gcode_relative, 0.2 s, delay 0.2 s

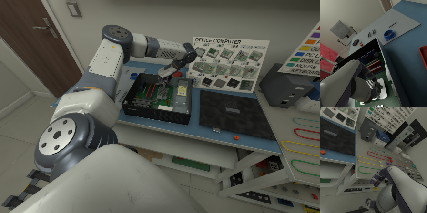R 423 -268 186, 0 0 -100, 100 0 0, 37, tips 15 20 124, 24 73 125, 6 73 125, -10 40 66, -22 39 60. L 535 452 66, 0 1 -100, 70 -72 -1, 6, tips 17 -32 125, 17 -60 126, 7 -45 62, -10 -43 56, -22 -42 51. Base. Head 45 48. Camera 106 56 507, 47 48 -74, 71 -70 0

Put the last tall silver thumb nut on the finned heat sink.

T2 G91 G1 X1.1 Y0.1 Z-1.1 A-0.3 B-0.2 C-25.8 S0.0
